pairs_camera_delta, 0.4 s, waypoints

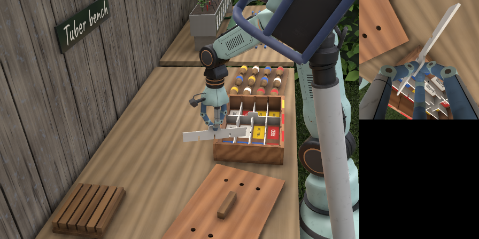R 119 21 1340, 4 88 47, -11 -47 88, 0, tips 0 -9 146, 5 5 144, -5 5 145. Base. Camera 846, -9 -86 -50

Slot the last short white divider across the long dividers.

position x=+135 y=-54 z=+79 rotation rx=+0.8 ry=+17.2 rz=+9.3 grip=+20 thumb thumb_x=+0 thumb_y=+23 thumb_z=-14 index index_x=-23 index_y=-15 index_z=-20 middle middle_x=+23 middle_y=-15 middle_z=-19 | base forward=+0 left=+0 turn_left=+0.0
